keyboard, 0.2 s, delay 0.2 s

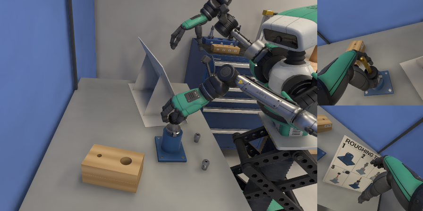R 147 242 930, 0 100 0, -99 0 -12, 96, tips 15 -12 123, 21 106 124, 4 106 125, -13 107 122, -28 104 102. L 100 397 630, -12 93 35, 93 -1 36, 45, tips 16 -17 125, 24 -76 125, 6 -77 126, -10 -40 64, -22 -39 58. Base. Camera 1392, 6 50 87, 99 -11 0

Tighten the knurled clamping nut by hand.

L> s1 q24 x1 ring 0 0 1
